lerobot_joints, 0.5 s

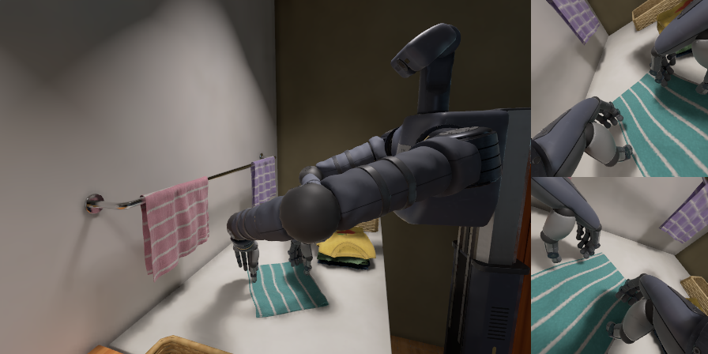R joints 68 5 -105 107 43 -115 152, 398 2 55, 6 2 -100, 68 -74 3, 46, tips 15 16 124, 21 77 126, 4 78 126, -12 78 122, -28 79 109. L joints 77 33 -103 84 107 -37 -37, 535 59 53, -7 -3 -100, -26 97 -1, 46, tips 15 -16 124, 21 -77 125, 4 -77 126, -12 -78 122, -28 -79 109. Torso joints 708. Base. Camera 327 802 492, 21 -96 -18, -98 -21 -3
{"right_j1.pos": 67.9, "right_j2.pos": 4.8, "right_j3.pos": -104.6, "right_j4.pos": 106.8, "right_j5.pos": 43.4, "right_j6.pos": -114.8, "right_j7.pos": 152.2, "right_grip.pos": 48, "right_thumb_x.pos": 15.0, "right_thumb_y.pos": 16.2, "right_thumb_z.pos": 124.3, "right_index_x.pos": 21.0, "right_index_y.pos": 77.0, "right_index_z.pos": 125.6, "right_middle_x.pos": 3.7, "right_middle_y.pos": 77.5, "right_middle_z.pos": 125.6, "right_ring_x.pos": -12.4, "right_ring_y.pos": 77.8, "right_ring_z.pos": 121.7, "right_little_x.pos": -27.9, "right_little_y.pos": 79.4, "right_little_z.pos": 109.4, "left_j1.pos": 77.2, "left_j2.pos": 33.2, "left_j3.pos": -103.1, "left_j4.pos": 84.1, "left_j5.pos": 107.5, "left_j6.pos": -37.5, "left_j7.pos": -36.6, "left_grip.pos": 48, "left_thumb_x.pos": 14.7, "left_thumb_y.pos": -16.4, "left_thumb_z.pos": 124.3, "left_index_x.pos": 21.1, "left_index_y.pos": -77.0, "left_index_z.pos": 125.1, "left_middle_x.pos": 4.0, "left_middle_y.pos": -77.3, "left_middle_z.pos": 125.6, "left_ring_x.pos": -12.4, "left_ring_y.pos": -77.8, "left_ring_z.pos": 121.6, "left_little_x.pos": -28.0, "left_little_y.pos": -79.4, "left_little_z.pos": 109.4, "t1.pos": 707.6, "forward.pos": 0.0, "left.pos": 0.0, "turn_left.pos": 0.0}

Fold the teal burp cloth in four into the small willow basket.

{"right_j1.pos": 65.8, "right_j2.pos": 5.5, "right_j3.pos": -107.0, "right_j4.pos": 106.6, "right_j5.pos": 41.3, "right_j6.pos": -112.9, "right_j7.pos": 151.9, "right_grip.pos": 48, "right_thumb_x.pos": 15.2, "right_thumb_y.pos": 16.8, "right_thumb_z.pos": 124.3, "right_index_x.pos": 21.0, "right_index_y.pos": 76.8, "right_index_z.pos": 125.6, "right_middle_x.pos": 3.7, "right_middle_y.pos": 77.2, "right_middle_z.pos": 125.5, "right_ring_x.pos": -12.4, "right_ring_y.pos": 77.7, "right_ring_z.pos": 121.7, "right_little_x.pos": -27.8, "right_little_y.pos": 79.0, "right_little_z.pos": 109.4, "left_j1.pos": 75.8, "left_j2.pos": 33.3, "left_j3.pos": -105.5, "left_j4.pos": 86.1, "left_j5.pos": 102.6, "left_j6.pos": -33.0, "left_j7.pos": -32.5, "left_grip.pos": 48, "left_thumb_x.pos": 14.8, "left_thumb_y.pos": -16.1, "left_thumb_z.pos": 124.3, "left_index_x.pos": 21.1, "left_index_y.pos": -77.2, "left_index_z.pos": 125.1, "left_middle_x.pos": 4.0, "left_middle_y.pos": -77.0, "left_middle_z.pos": 125.5, "left_ring_x.pos": -12.4, "left_ring_y.pos": -77.1, "left_ring_z.pos": 121.6, "left_little_x.pos": -27.9, "left_little_y.pos": -79.0, "left_little_z.pos": 109.4, "t1.pos": 707.5, "forward.pos": 0.0, "left.pos": 0.0, "turn_left.pos": 0.0}
